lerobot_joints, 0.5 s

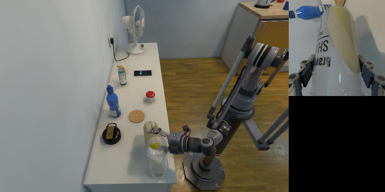R joints -47 37 152 -63 75 2, 480 210 933, 80 -41 -43, -31 34 -89, 81. Camera 497 583 1558, 2 -72 -69, -100 1 -4
{"j1.pos": -46.7, "j2.pos": 36.8, "j3.pos": 152.2, "j4.pos": -63.4, "j5.pos": 75.1, "j6.pos": 2.3, "grip.pos": 76}

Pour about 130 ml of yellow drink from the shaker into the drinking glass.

{"j1.pos": -47.1, "j2.pos": 38.2, "j3.pos": 153.1, "j4.pos": -64.6, "j5.pos": 76.1, "j6.pos": 0.7, "grip.pos": 67}
